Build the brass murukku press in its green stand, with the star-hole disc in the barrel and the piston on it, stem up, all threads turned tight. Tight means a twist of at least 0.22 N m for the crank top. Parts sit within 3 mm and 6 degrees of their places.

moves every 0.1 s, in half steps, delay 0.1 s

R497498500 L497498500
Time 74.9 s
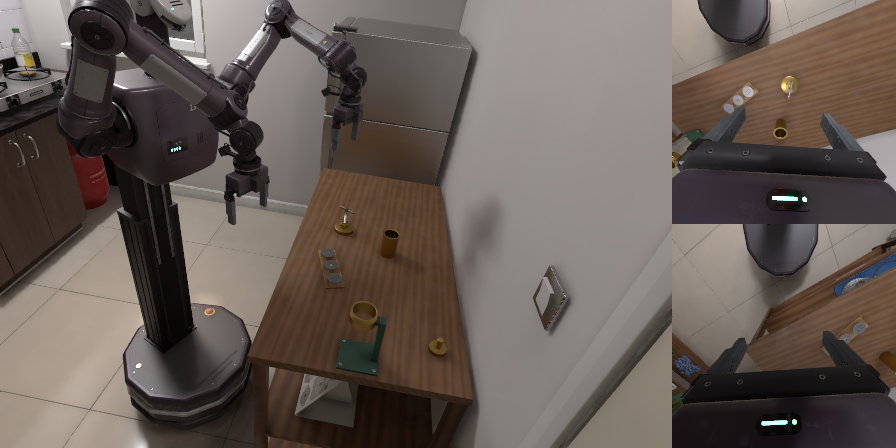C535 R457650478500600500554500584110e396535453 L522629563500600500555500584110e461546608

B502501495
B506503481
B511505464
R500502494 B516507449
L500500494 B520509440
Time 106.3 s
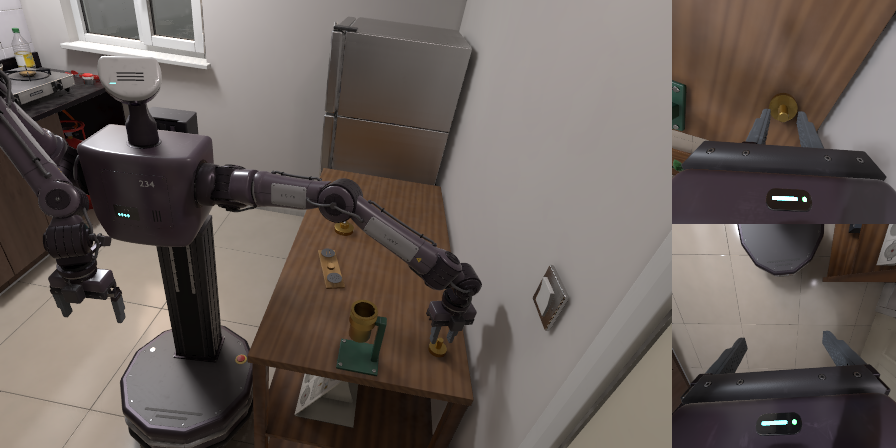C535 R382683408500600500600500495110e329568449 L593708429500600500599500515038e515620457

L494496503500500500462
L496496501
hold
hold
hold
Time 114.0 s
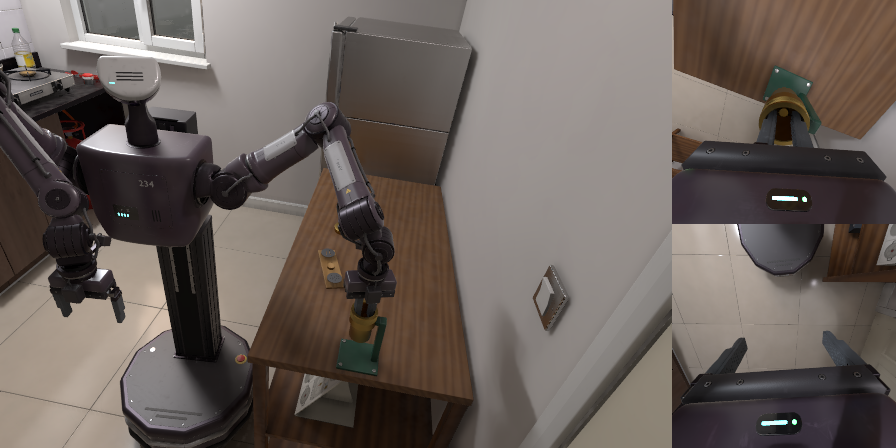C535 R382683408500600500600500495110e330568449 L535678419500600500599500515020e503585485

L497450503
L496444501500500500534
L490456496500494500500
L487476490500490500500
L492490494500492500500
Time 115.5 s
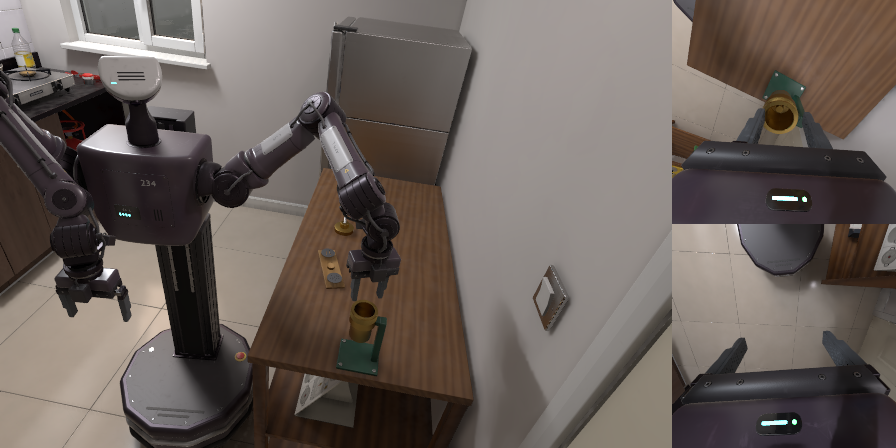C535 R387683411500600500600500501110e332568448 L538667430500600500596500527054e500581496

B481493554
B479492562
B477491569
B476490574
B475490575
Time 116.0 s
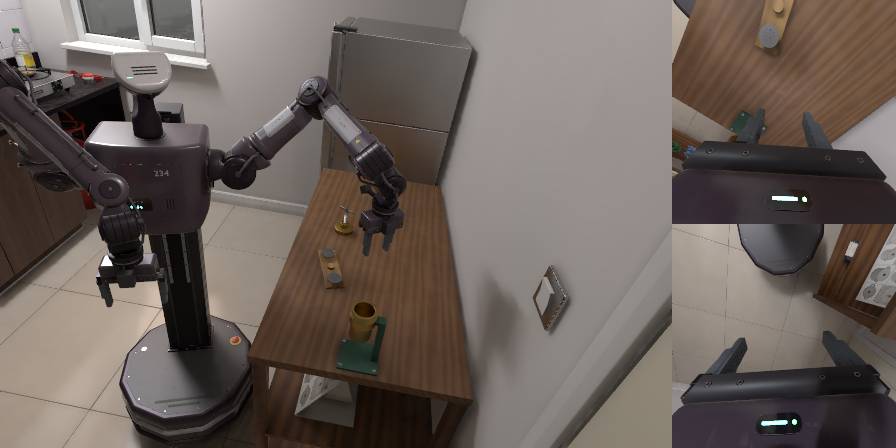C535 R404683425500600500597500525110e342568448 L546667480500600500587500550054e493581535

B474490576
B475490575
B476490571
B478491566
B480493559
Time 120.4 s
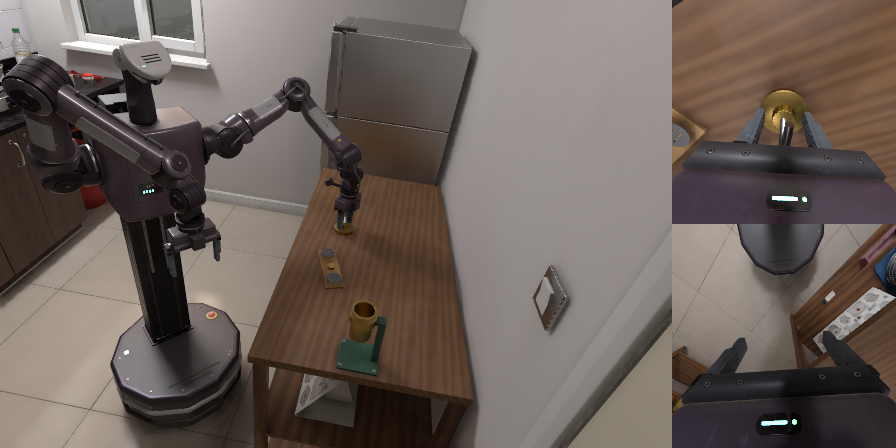C535 R425683457500600500578500563110e359568452 L531711564500600500559500581037e476602598

L497498500500500500460
L497498500500500500467
hold
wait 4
L497484500
L499466501
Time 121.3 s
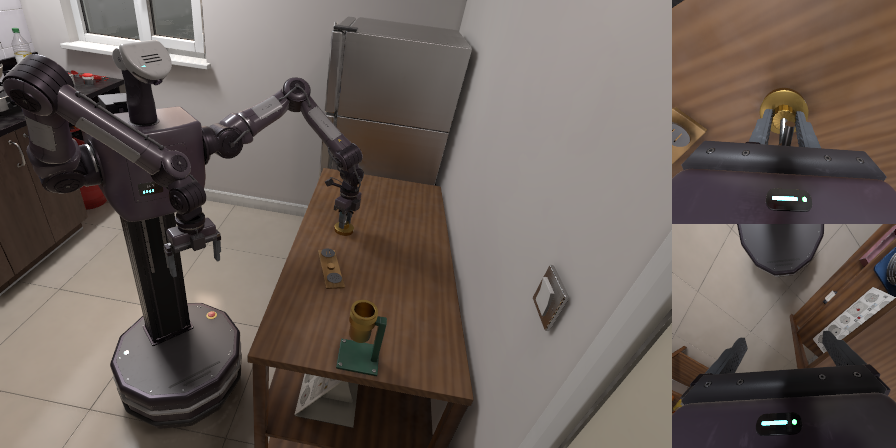C535 R425683458500600500578500563110e359568452 L531710564500600500559500581033e476602598

L503440497
L506418492
L514408483e490466481
L523408478e499466470
L527410474e505470465
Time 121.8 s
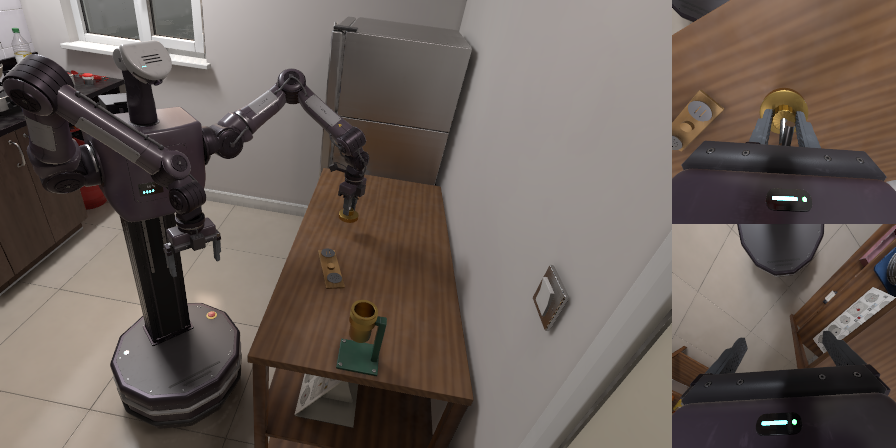C535 R424683458500600500578500563110e359568453 L535690561500600500559500581033e472593595

L529410472e506470461
L529410475e505466453
L526414475e504466449
L520424478e505470451
L517436483e504476455
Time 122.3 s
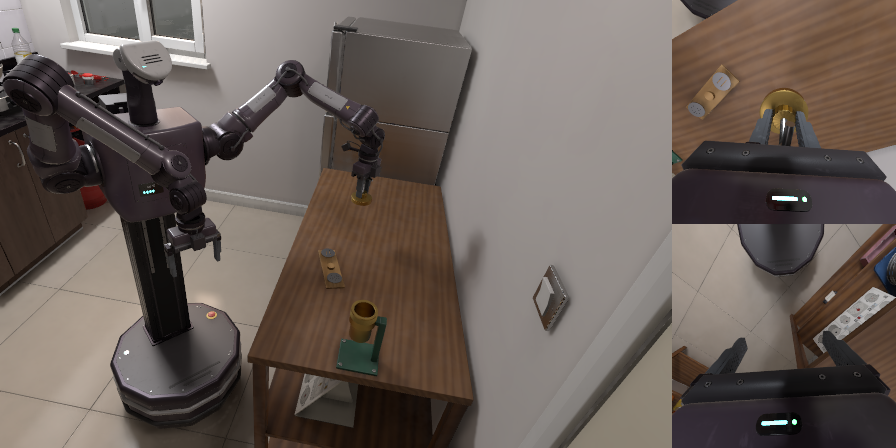C535 R425683457500600500578500563110e359568453 L543667554500600500559500581033e473584583

L513452488
L509468492
L501482496
L497492500
hold
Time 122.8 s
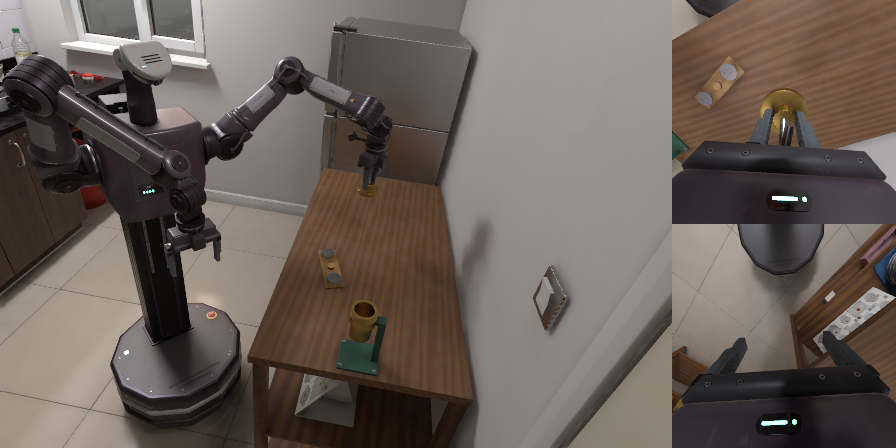C535 R425683457500600500578500563110e359568453 L546660552500600500559500581033e473581578

hold
hold
B501500494
B503501483
B506502470
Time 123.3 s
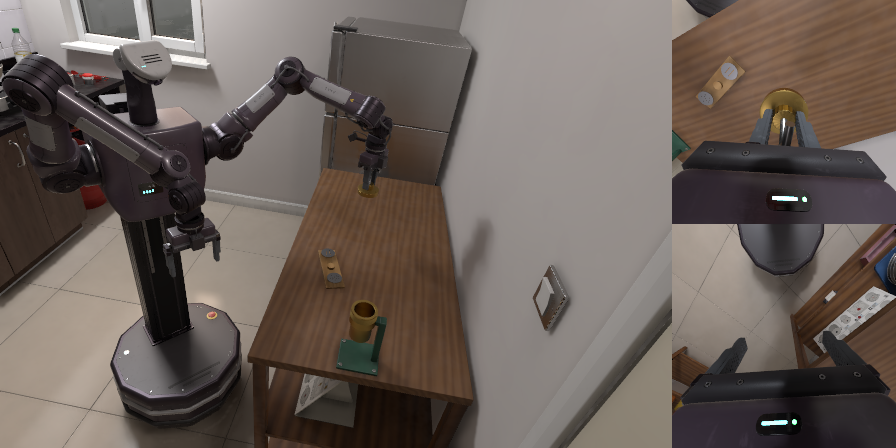C535 R423683455500600500580500560110e358568452 L547660546500600500562500579033e475581575

L497496497501500499500 B508503459
B510503449
B512504441
B513504434
B513504428
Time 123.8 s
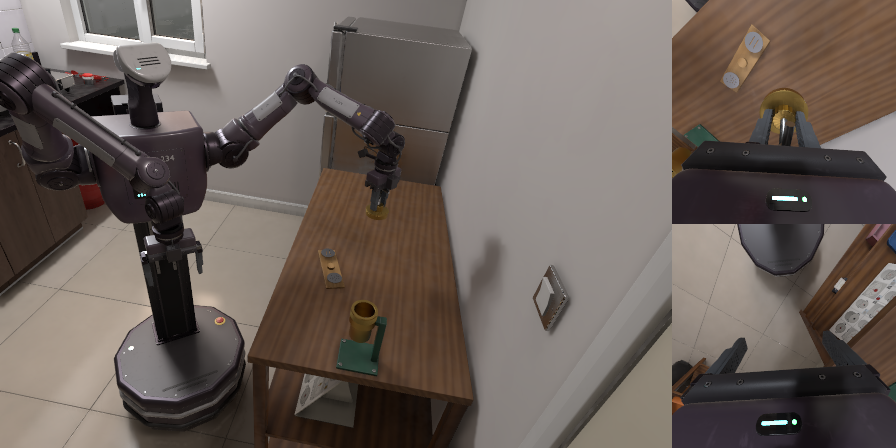C535 R412683443500600500590500544110e346568453 L551660507500600500576500565033e486581549

B514504426
B515504424
B514504425
B513504428
B513504433
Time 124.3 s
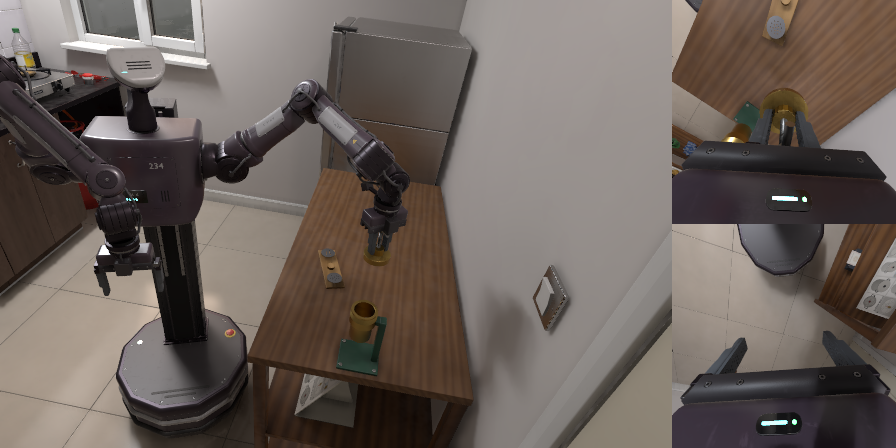C535 R391683429500600500599500516110e331568457 L542660451500600500591500541033e492581510

B512504440
L497496503 B510503448
B508502458
B506502469
B503502481
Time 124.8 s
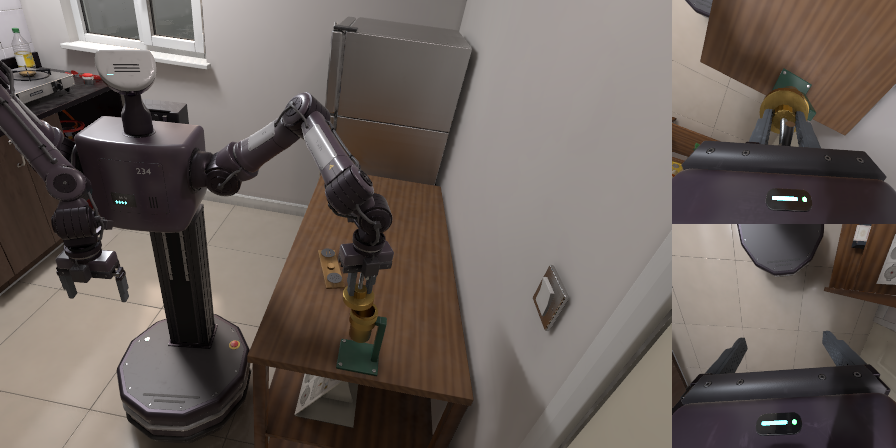C535 R375683423500600500600500497110e322568462 L528660416501600500597499523033e490581484

B501501492
hold
hold
hold
hold
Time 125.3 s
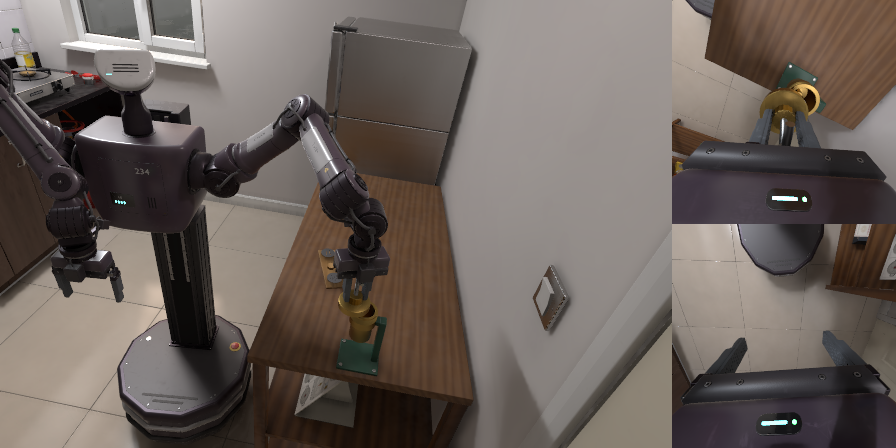C535 R374683423500600500600500496110e321568462 L528660415500600500597500522033e490581482

hold
hold
hold
hold
hold
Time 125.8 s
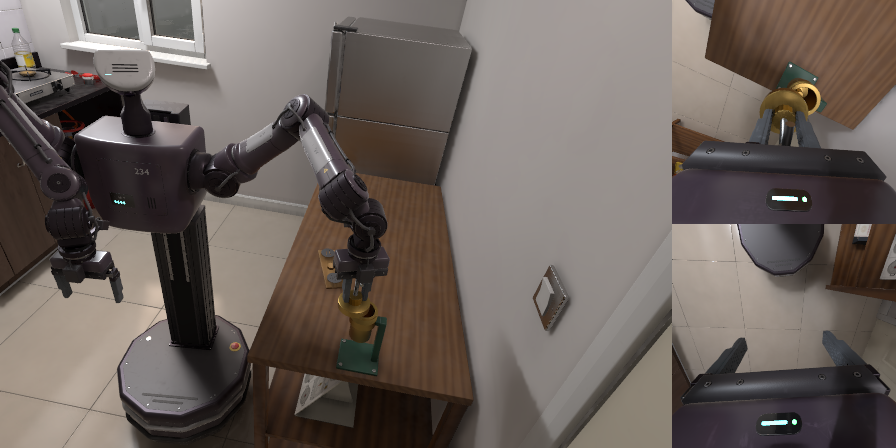C535 R374683423500600500600500496110e321568462 L528660415500600500597500522033e490581482

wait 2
L517502514502500490500
L535506525503500483500
L531512523503500486500
L520516514502500490500
L507516507
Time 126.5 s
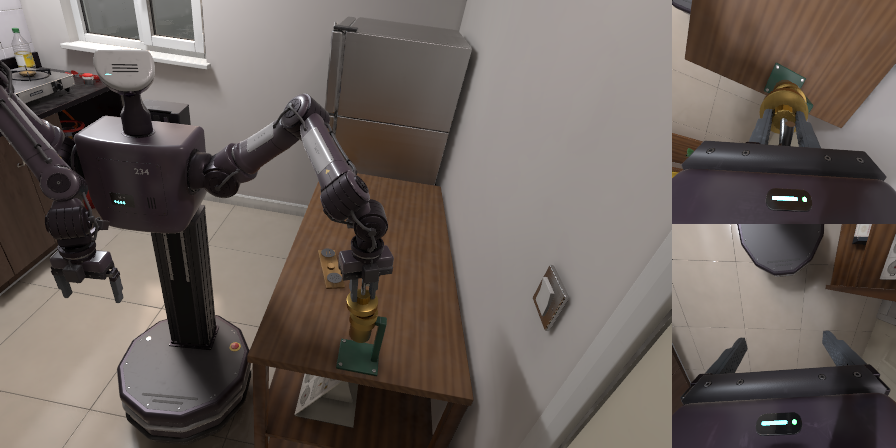C535 R374683423500600500600500496110e321568462 L534663418510600502597490522033e491582484

L499514504
L497510503
L499508504
L501502504
L503498503499500501500
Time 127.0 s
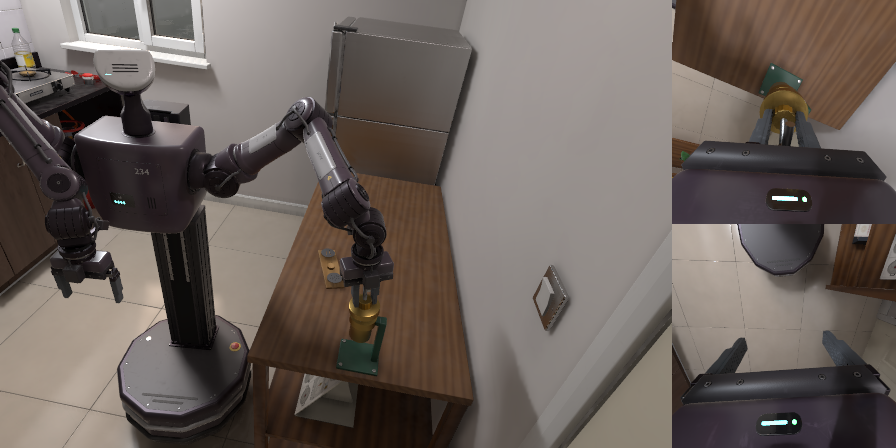C535 R374683423500600500600500496110e321568462 L535667419511599502597489522033e492584484

L501498504498500507500
L501500504497500511500
L500502503497500511500
L500502503498500510500
L497500503
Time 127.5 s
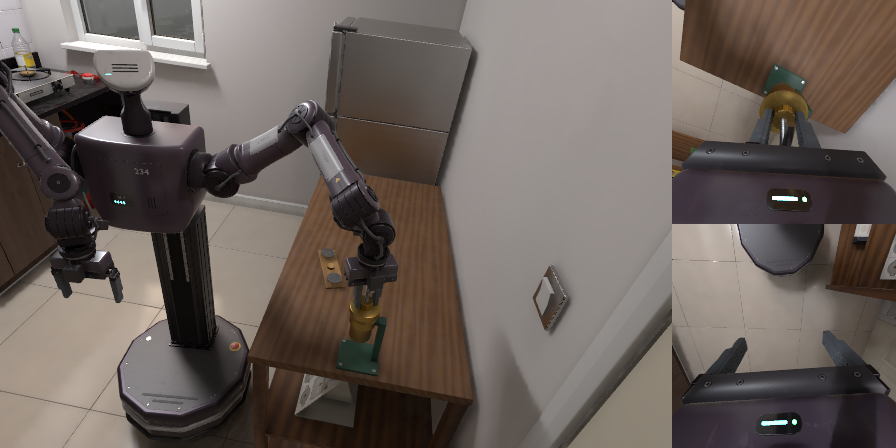C535 R374683423500600500600500496110e321568462 L535668419502600500597498522033e494586483

L497498503499500501500
hold
hold
L497498503500544500500
L497498503500588500500
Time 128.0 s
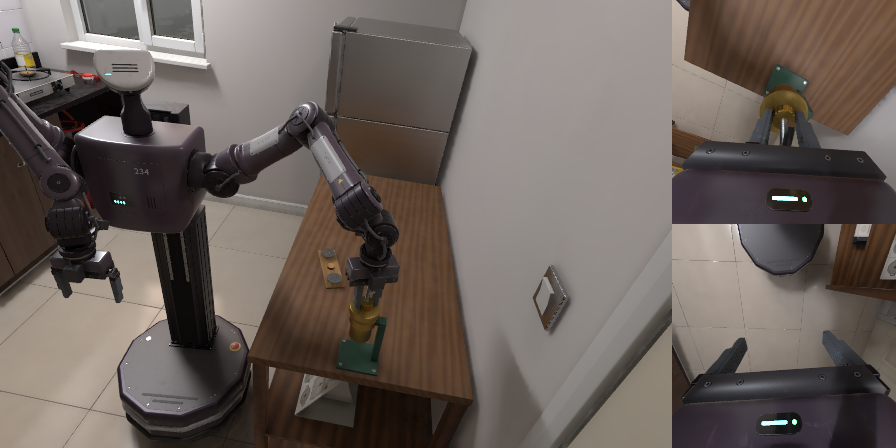C535 R374683423500600500600500496110e321568462 L535668419501600500598499518033e493585483

L497498503501604501500
L497498503501604501500e473478481
L497498503500604500500
L497498503501604499500e493496490
L497498503501604499500e503504492
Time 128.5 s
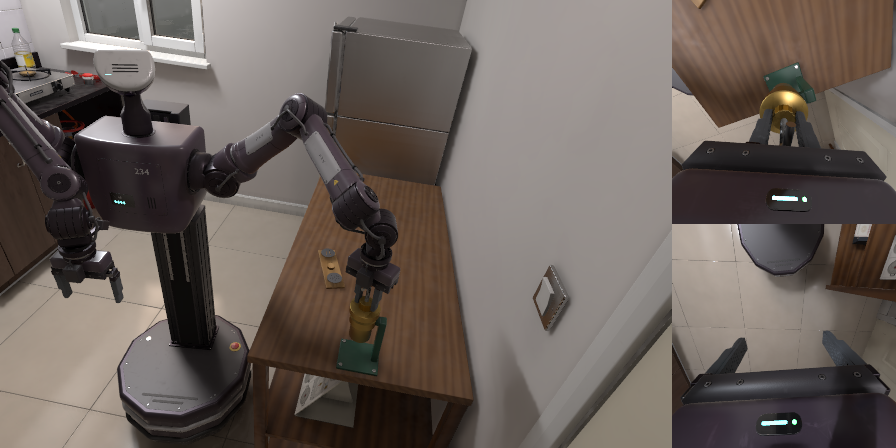C535 R374683423500600500600500496110e321568462 L536668419501600499569499428033e488580481

L497498503501604501500e502504493
L497498503501604501500e500502492
L496498504501604501500e500502492
L496498504501604499500e497500491
L496498504501604499500e499502490
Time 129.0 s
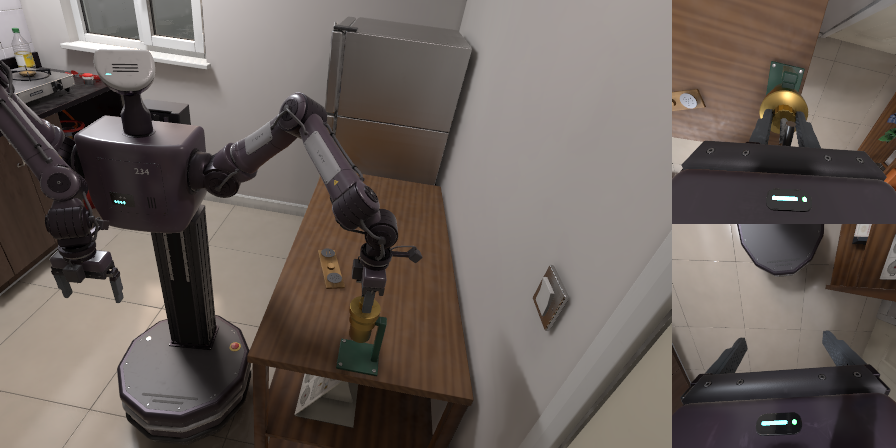C535 R374683423500600500600500496110e321568462 L536669419500600499477499403033e488580482

L496498504501604499500e499502490
L496498504503604500500e500502489
L497498506503604500500e499502487
L497498506501606499500e499502490
L497498506501606499500e500504492
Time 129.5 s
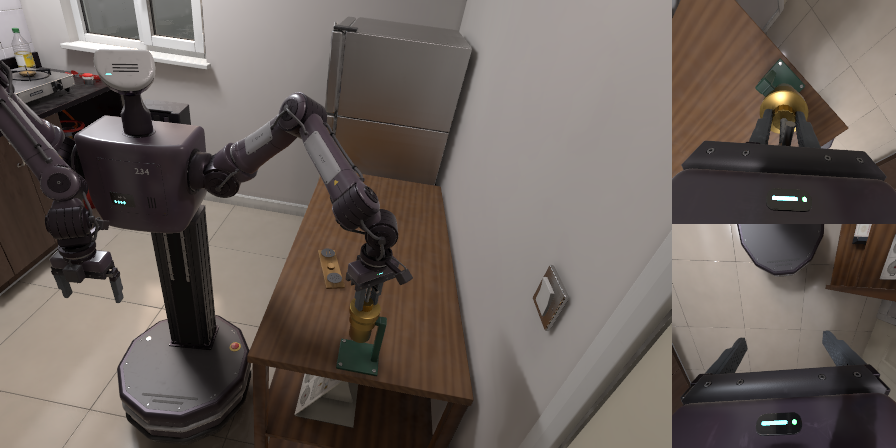C535 R374683423500600500600500496110e321568462 L535669419500600499406500466033e488580481

L497498506501604499500e500502492
L497498506501604499500e500502492
L499498504501604499500e499502490
L499498504501604499500e496500490
L499498504501602499500
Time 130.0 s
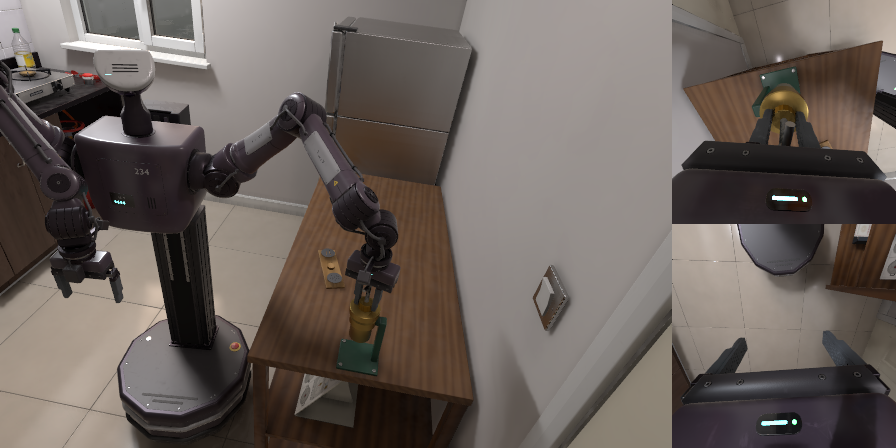C535 R374683423500600500600500496110e321568462 L535669419500600500421500561033e488580481

L499498504501588499500
L499500504500566500540
L499500504500538500540
L499500504501512499540
L499500504501500499540
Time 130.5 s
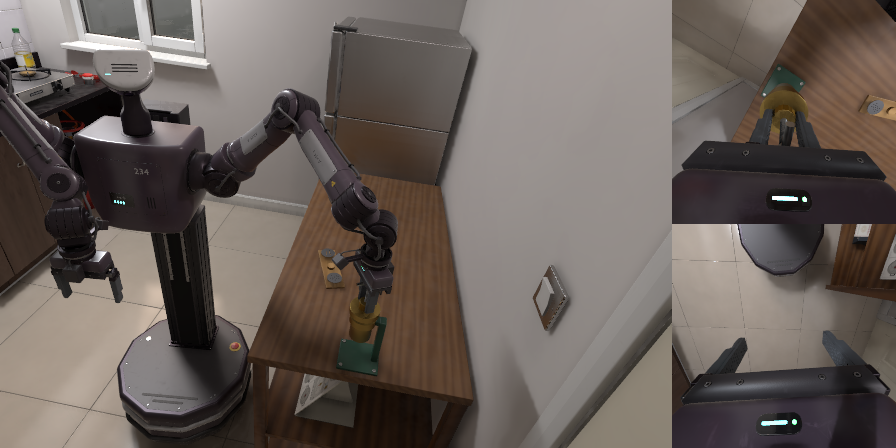C535 R374683423500600500600500496110e321568462 L535669419500600500471500596038e484577479

L497498503499500499538
hold
L497496503500500500500
hold
hold
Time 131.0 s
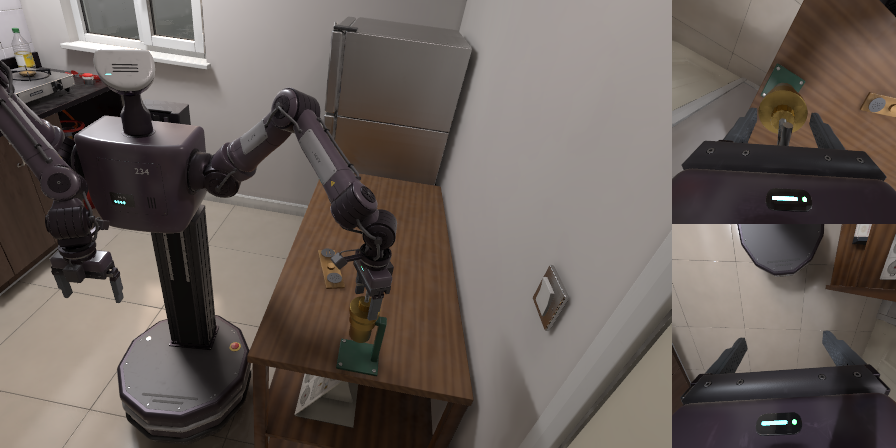C535 R374683423500600500600500496110e321568462 L535669419500600500471500596076e484577479

hold
hold
L499498501500456500500
L499498501500412500500
L497498503499398499500
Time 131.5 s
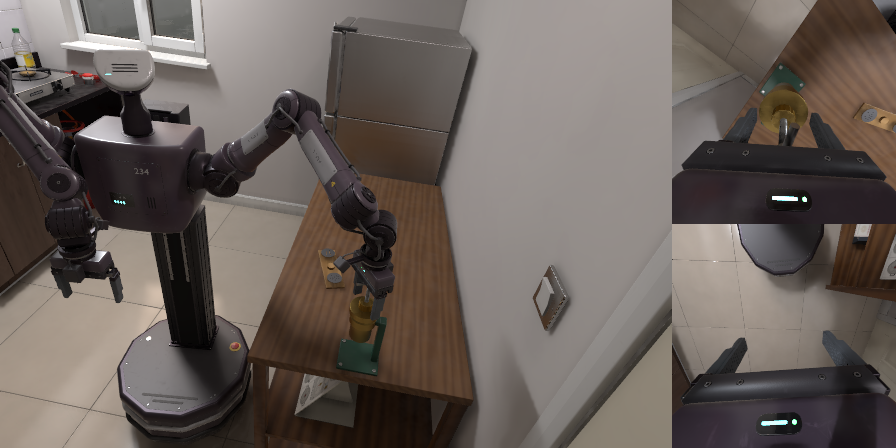C535 R374683423500600500600500496110e321568462 L535669419500600500434500575076e486579480

L499498504499396499500
L497498503499396501500e530530505
L497498503500398500500
L499498501500398500500
L497498503499396499500
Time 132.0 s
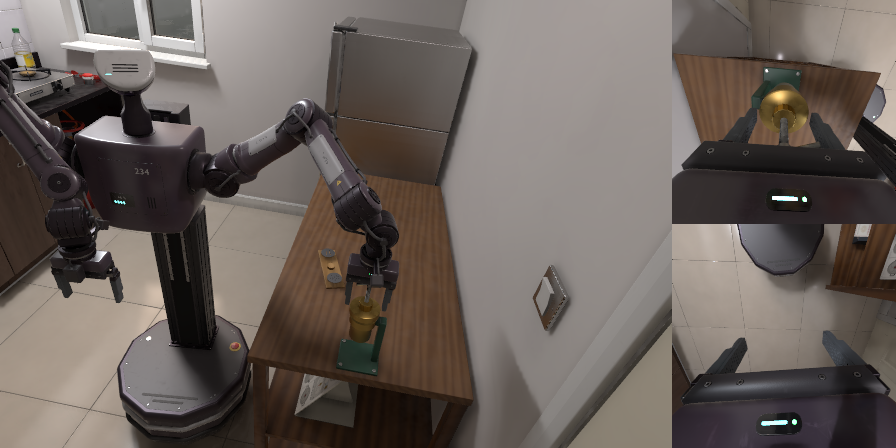C535 R374683423500600500600500496110e321568462 L536669419500600500400500496076e493585483

L497498503499398499500e510512499
L497498503500398500500e502504493
L497496503500396500500e500504492
L497498503500396500500e502504493
L497498503500398500500e499500493
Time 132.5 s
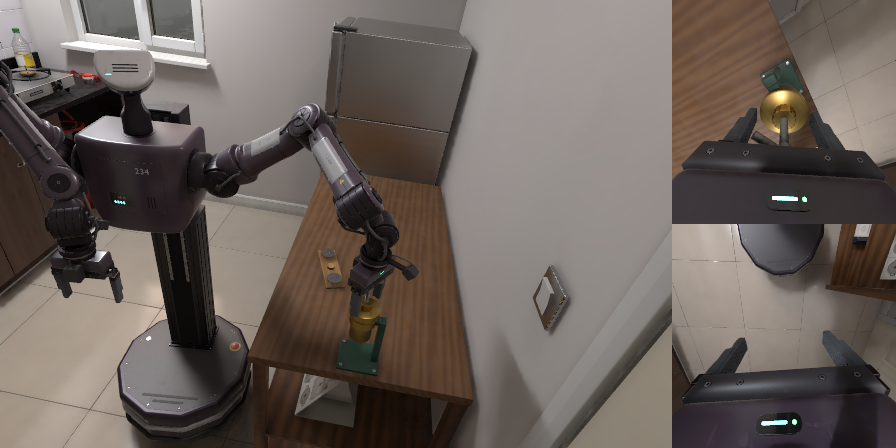C535 R374683423500600500600500496110e321568462 L535669419500600500457500410076e495587483

L497498503499398499500e497498494
L499498504499396499500e499502496
L497498503500396500500e499502493
L497498503499396501500e499500490
L499498501500396500500e499500493
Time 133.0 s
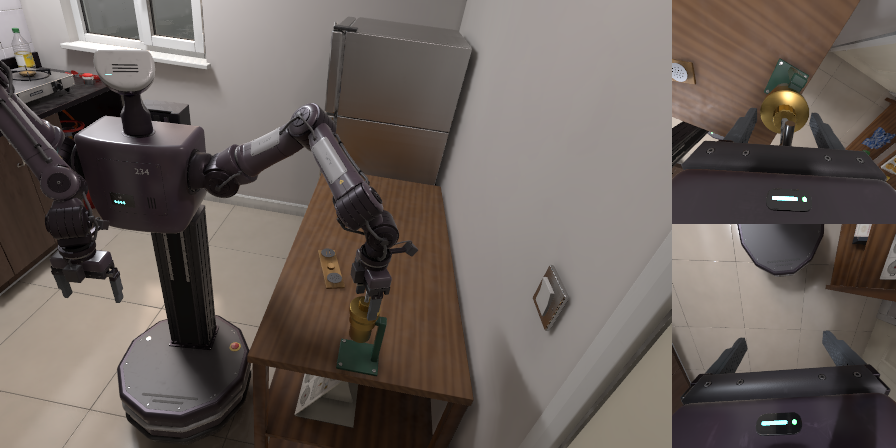C535 R374683423500600500600500496110e321568462 L535669419500600500552500415076e494586483

L499498501499396499500e503504494
L497498503499398499500e501504496
L496498504500398500500e499502493
L497496503500396500500e500502492
L497498503499396501500e500502494
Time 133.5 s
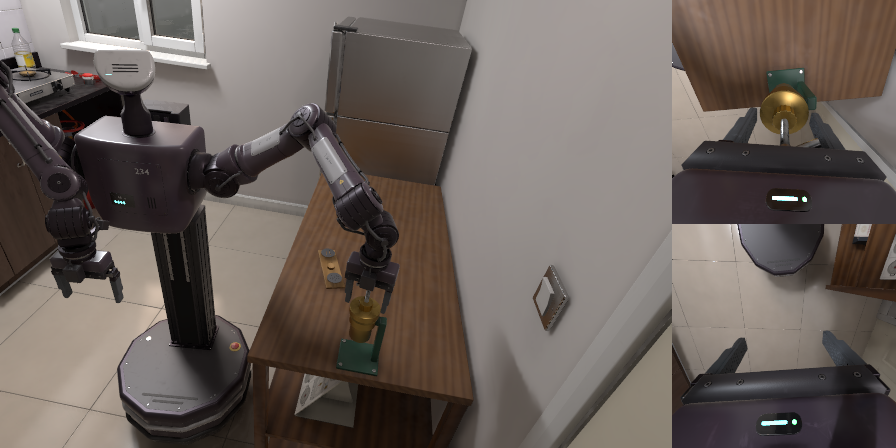C535 R374683423500600500600500496110e321568462 L535669419501600500599499487076e495587483

L499500504499396501500e497500494
L499498504500398500500e499500493
L497496503499398499500e500500494
L497498500499396499500e500502494
L499498501500398500460
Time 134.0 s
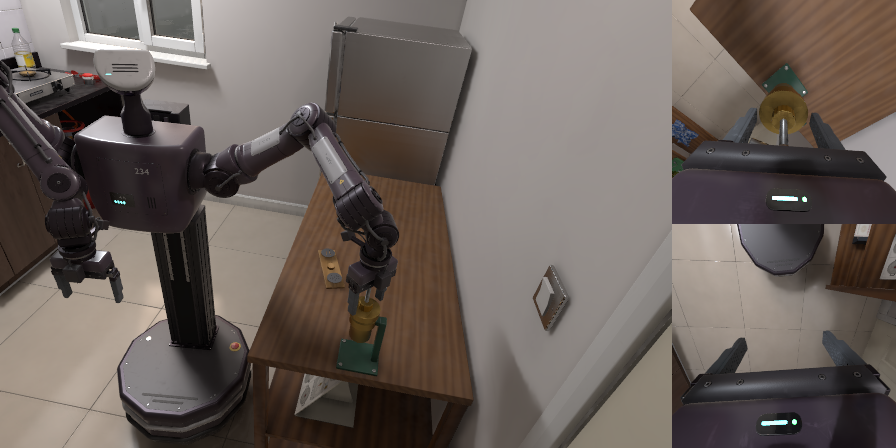C535 R374683423500600500600500496110e321568462 L535669419501600500566500575076e494586484

L497498503500402500460e507510496
L497498503500412500460
L499496504499448499460e503506497
L499498504499482499460
L497496503500498500460
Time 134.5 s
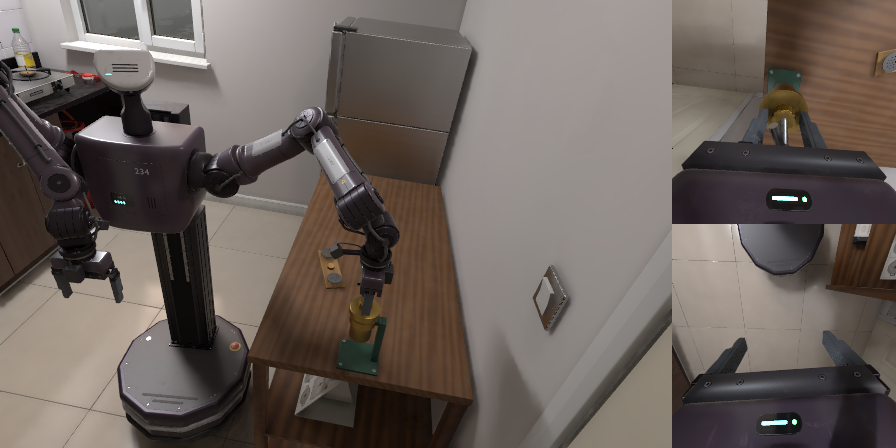C535 R374683423500600500600500496110e321568462 L536669419501600500510500599034e496588484

L496498504500500500466
hold
hold
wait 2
L497498503501548501500
L497498503501594501500
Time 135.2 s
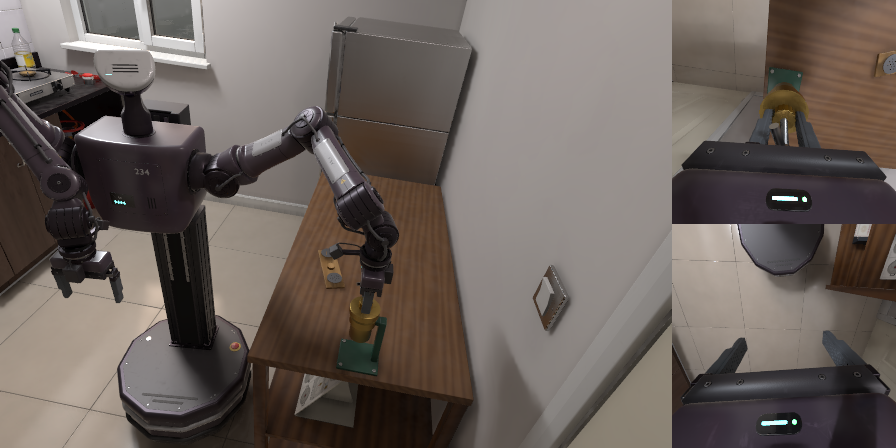C535 R374683423500600500600500496110e321568462 L536669419501600500515500599033e495588484

L496498504500608500500e478474485
L496498504500608500500
L497498506501608499500
L497498506501608499500
L497498506501608499500
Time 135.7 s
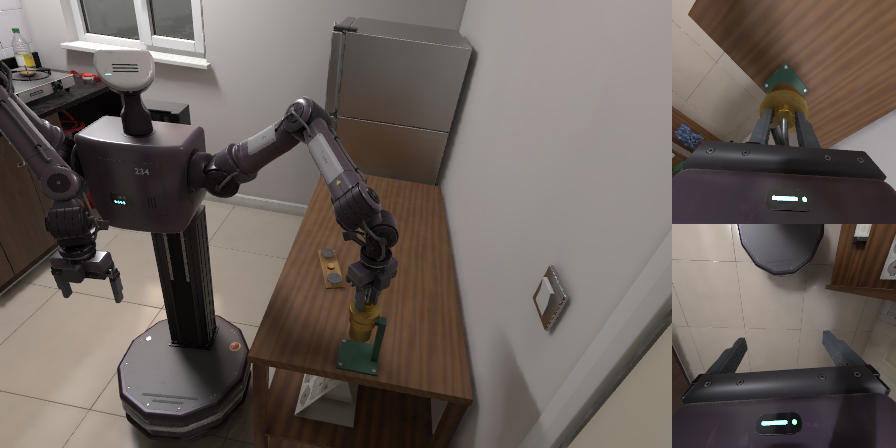C535 R374683423500600500600500496110e321568462 L535669419500600499596500529033e489581482

L497498506501610499500e492496486
L497498506501610499500e502506490
L499496504501608499500e502504490
L499496504501608499500e502502490
L499496504501608499500e502504493
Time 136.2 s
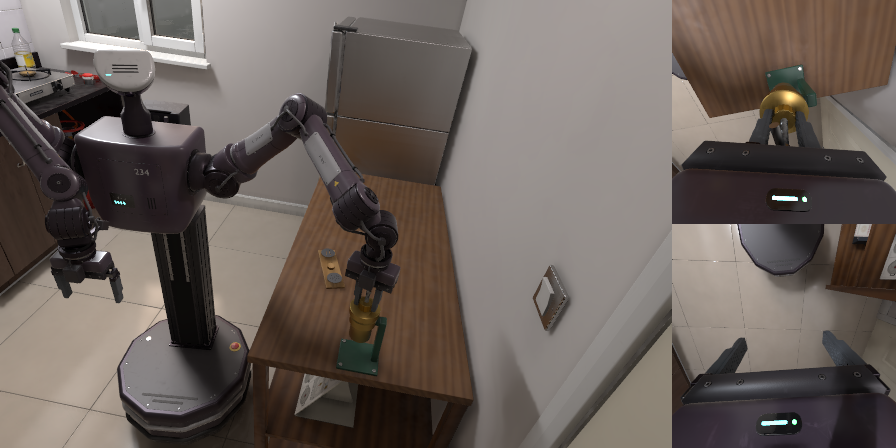C535 R374683423500600500600500496110e321567462 L535669419500600499580500440033e489580481

L499496504501608499500e497502491
L499496504501604499500e497500491
L499496504501578499500
L499496504500550500500e500504494
L499496504500538500500
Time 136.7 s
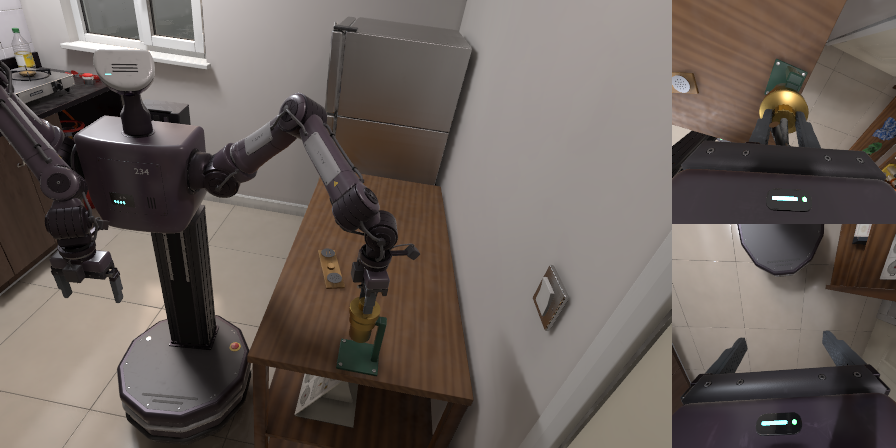C535 R374683423500600500600500496110e321568462 L535669419500600500501500400033e488580481

L499496504500536500500
L499496504500536500500e499500493
L499496504500540497500e503504494
L499496504500566497500e503504494
L499496504500594500500e502504493
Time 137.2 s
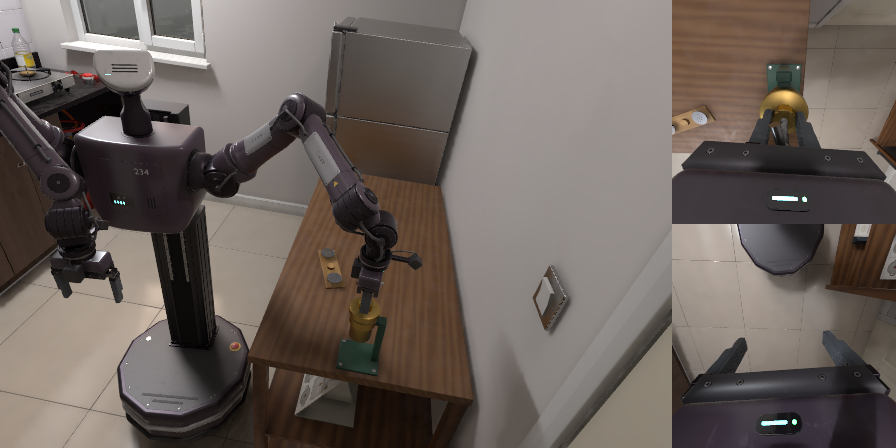C535 R374683423500600500600500496110e321568462 L535669419501600500457500410033e488580482

L499496504500606500500e499500490
L499496504501604499500e499502490
L497496503501578499500e503504492
L497496503500550500500
L497496503500538500500
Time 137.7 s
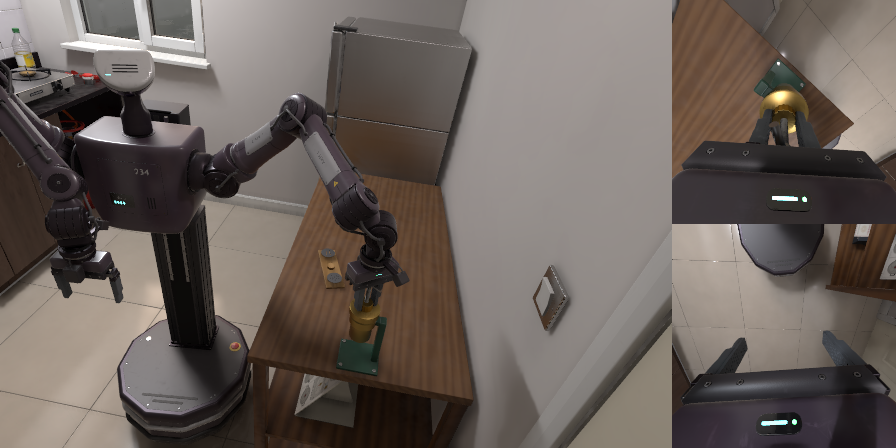C535 R374683423500600500600500496110e321567462 L535669419500600500407500464033e488580481

L499496504501536499500e496500490
L499496504501536499500
L499496504500542500500e500504492
L497496503500568500500e503506494
L497496503501588499500e502504493
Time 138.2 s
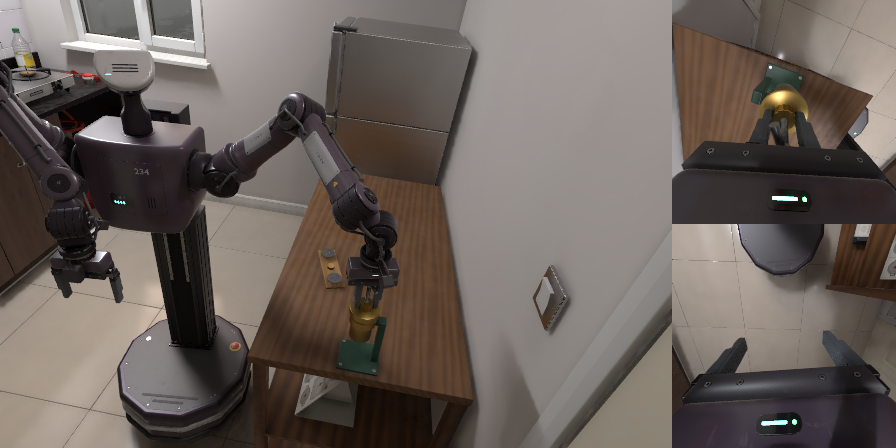C535 R374683423500600500600500496110e321568462 L535669419500600500401500512033e488580481

L497496503501576499500
L497496503500552500500e499500493
L497496503500538500500
L497496503500536500500e500504494
L497496503500536500500
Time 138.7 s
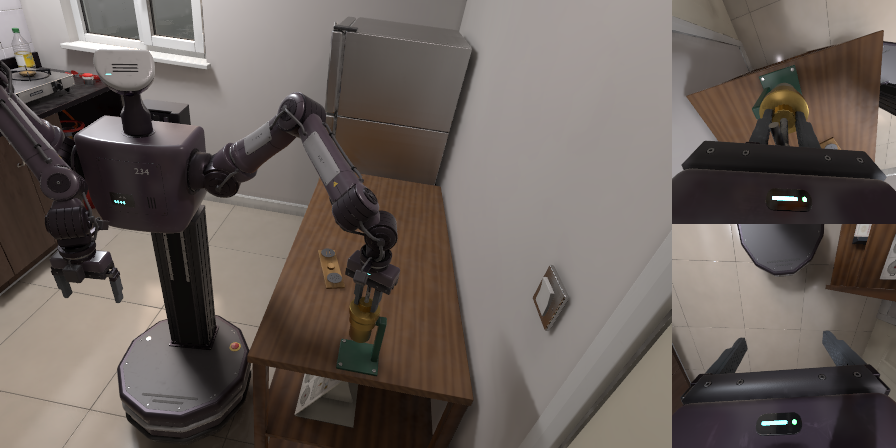C535 R374683423500600500600500496110e321568462 L536669419500600500420500560033e488580481

L497496503500540500500e503504494
L497496503500566500500
L497496503500590500500
L497496503500586500500
L497496503501568499540
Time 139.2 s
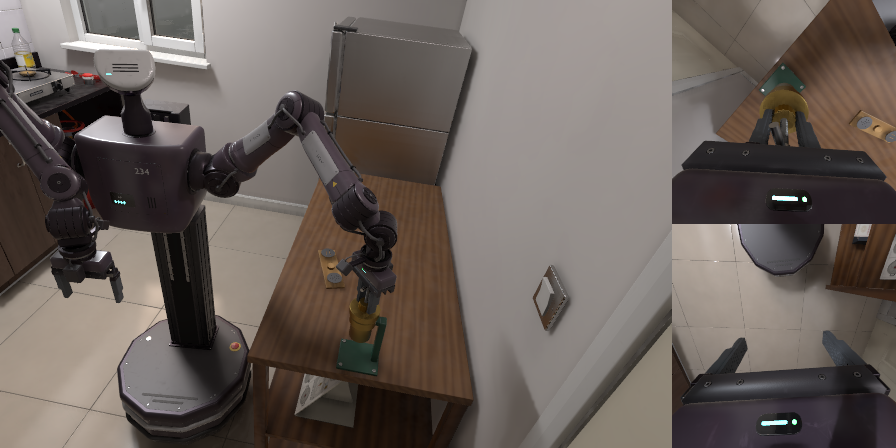C535 R374683423500600500600500496110e321568462 L536670419500600500472500596033e485577479

L496496504501538499540
L496496504500512500540
L496496504500502500540
L499496504500500500538
hold
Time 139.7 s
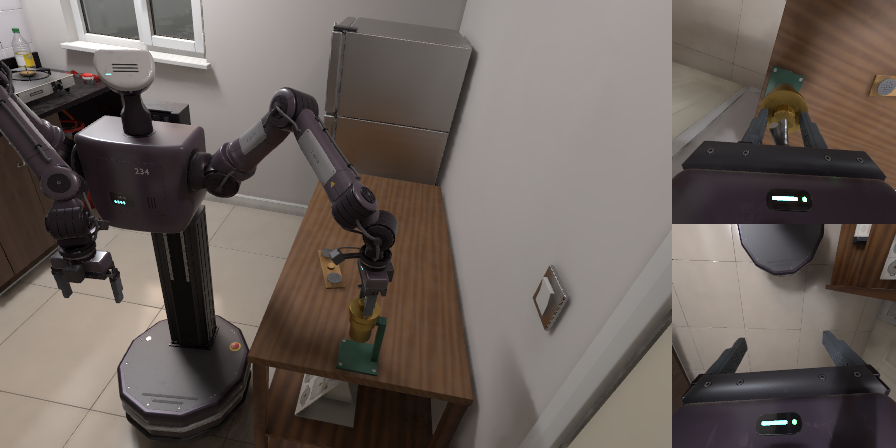C535 R374683423500600500600500496110e321568462 L535669419501600500490500600060e483576479

hold
hold
hold
hold
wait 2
L497498503500454500500
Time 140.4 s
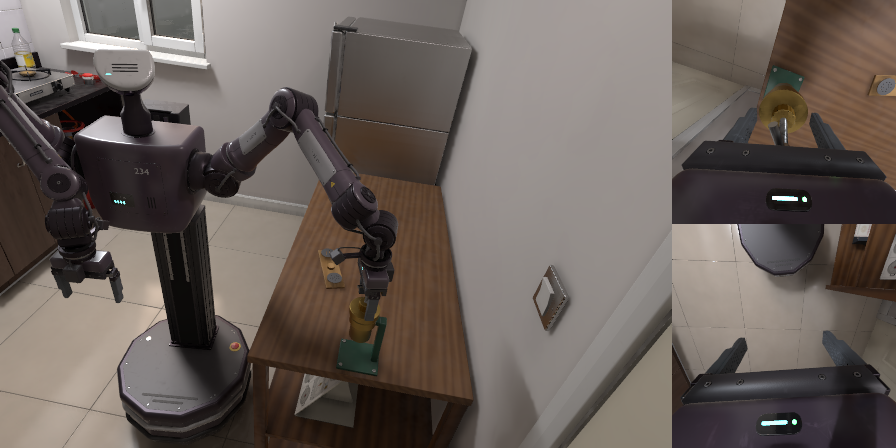C535 R374683423500600500600500496110e321568462 L535669419500600500490500599076e483576479

L497498503500408500500e527522508
L499498501499394499500
L499498501499392499500
L497498503500392500500
L496498504500392500500
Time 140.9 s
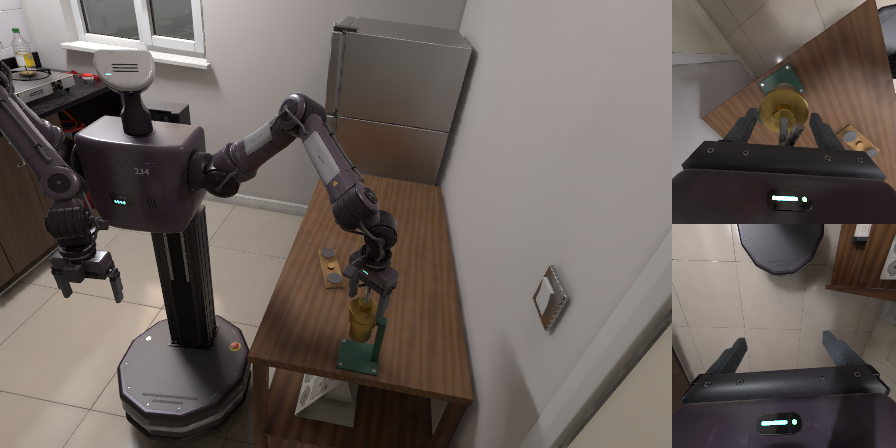C535 R374683423500600500600500496110e321568462 L536669419501600500412500548076e490582482

L497498503500394500500
L499498501497394500500
L497498503499392499500
L497496503500392500500e509514494
L496498501500392500500e500504492
